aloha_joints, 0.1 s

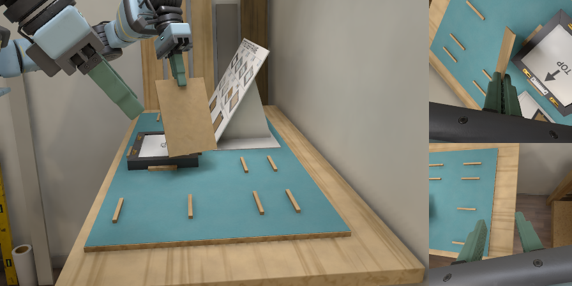R joints 137 64 -82 118 -89 81 41, 508 -269 279, 54 20 -82, 27 -96 -5, 42. L joints 117 40 -68 91 -82 89 -99, 563 160 220, 16 -39 -91, -43 80 -42, 2. Torso joints 416. Base. Camera 581 -718 384, 6 94 -34, 100 -7 -2
[2.044, 0.698, -1.181, 1.595, -1.423, 1.558, -1.726, 0.02, 2.394, 1.117, -1.429, 2.051, -1.554, 1.410, 0.721, 0.38, 0.416, 0.000, 0.000, 0.000]

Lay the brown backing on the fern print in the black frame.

[1.989, 0.803, -1.111, 1.574, -1.281, 1.640, -2.086, 0.00, 2.394, 1.117, -1.429, 2.051, -1.554, 1.410, 0.721, 0.38, 0.416, 0.000, 0.000, 0.000]
